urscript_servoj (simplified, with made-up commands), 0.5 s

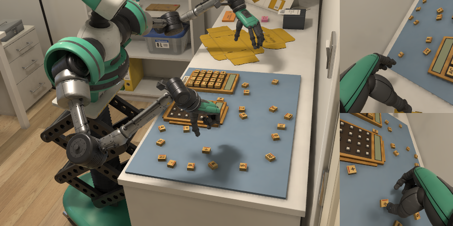R joints 48 47 -18 110 78 -88 -23, 515 -204 94, 0 0 -100, 51 86 0, 22, tips 15 20 125, 15 70 126, 6 43 74, -10 40 66, -21 39 60. L joints 50 60 -8 94 80 -88 -22, 554 385 142, -2 0 -100, -82 57 1, 96, tips 15 12 123, 21 -106 124, 4 -106 125, -12 -107 122, -28 -104 102. Torso joints 156. Base. Camera 803 -1206 844, -31 78 -55, 95 31 -9
right: servoj([0.8354, 0.8253, -0.3062, 1.9263, 1.3538, -1.5333, -0.4040])
right: rq_move(196)
right: set_thumb([0.015, 0.020, 0.125])
right: set_index([0.015, 0.070, 0.126])
right: set_middle([0.006, 0.043, 0.074])
right: set_ring([-0.010, 0.040, 0.066])
right: set_little([-0.021, 0.039, 0.060])
left: servoj([0.8769, 1.0474, -0.1396, 1.6332, 1.3981, -1.5311, -0.3819])
left: rq_move(0)
left: set_thumb([0.015, 0.012, 0.123])
left: set_index([0.021, -0.106, 0.124])
left: set_middle([0.004, -0.106, 0.125])
left: set_ring([-0.012, -0.107, 0.122])
left: set_little([-0.028, -0.104, 0.102])
set_torso([0.156])
set_base([0.000, 0.000, 0.0000])

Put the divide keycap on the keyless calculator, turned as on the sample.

right: servoj([0.9141, 0.7596, -0.3825, 1.6786, 1.5106, -1.6548, -0.9278])
right: rq_move(216)
right: set_thumb([0.015, 0.025, 0.124])
right: set_index([0.015, 0.069, 0.125])
right: set_middle([0.006, 0.044, 0.074])
right: set_ring([-0.010, 0.041, 0.067])
left: servoj([0.8767, 1.0481, -0.1404, 1.6372, 1.3947, -1.5311, -0.3772])
